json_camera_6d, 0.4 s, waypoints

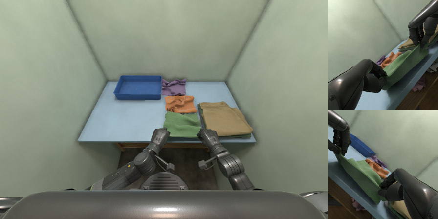R 205 154 635, -11 15 98, -18 -97 13, 0, tips 16 41 125, 22 52 126, 4 52 124, -12 47 122, -28 49 109. L 13 152 635, 22 13 97, -34 94 -5, 0, tips 15 -47 121, 23 -55 126, 3 -55 125, -13 -49 122, -28 -50 109. Base. Head 0 52. Camera 666, 0 -62 -79
{"right": {"position": [0.205, 0.154, 0.635], "rotation": [-0.977, 0.165, -0.136, -0.183, -0.974, 0.132], "gripper": 0.000, "thumb": [0.016, 0.041, 0.125], "index": [0.022, 0.052, 0.126], "middle": [0.004, 0.052, 0.124], "ring": [-0.012, 0.047, 0.122], "little": [-0.028, 0.049, 0.109]}, "left": {"position": [0.013, 0.152, 0.635], "rotation": [0.916, 0.312, -0.253, -0.335, 0.941, -0.055], "gripper": 0.000, "thumb": [0.015, -0.047, 0.121], "index": [0.023, -0.055, 0.126], "middle": [0.003, -0.055, 0.125], "ring": [-0.013, -0.049, 0.122], "little": [-0.028, -0.050, 0.109]}, "base": [0.000, 0.000, 0.000], "head": [0.000, 0.906]}

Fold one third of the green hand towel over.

{"right": {"position": [0.205, 0.087, 0.600], "rotation": [-0.971, 0.186, -0.151, -0.196, -0.979, 0.054], "gripper": 0.000, "thumb": [0.019, 0.077, 0.106], "index": [0.019, 0.030, 0.116], "middle": [0.005, 0.044, 0.121], "ring": [-0.012, 0.048, 0.122], "little": [-0.028, 0.049, 0.109]}, "left": {"position": [0.013, 0.086, 0.601], "rotation": [0.926, 0.296, -0.235, -0.309, 0.951, -0.021], "gripper": 0.000, "thumb": [0.019, -0.070, 0.108], "index": [0.020, -0.035, 0.117], "middle": [0.005, -0.047, 0.121], "ring": [-0.013, -0.049, 0.122], "little": [-0.028, -0.051, 0.109]}, "base": [0.000, 0.000, 0.000], "head": [-0.001, 0.906]}
